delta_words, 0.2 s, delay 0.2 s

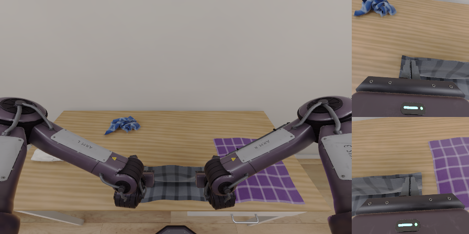R 132 598 251, -1 74 67, 100 0 1, 2. L -142 597 252, -1 74 67, 100 0 1, 3. Base. Head 0 45. Camera 1533, 0 71 70, 100 0 0

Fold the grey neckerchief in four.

R right 1 up 51 away 65 tipaway 0 open 1 L right 2 up 51 away 65 tipaway 0 open 1 B500500500 E500500
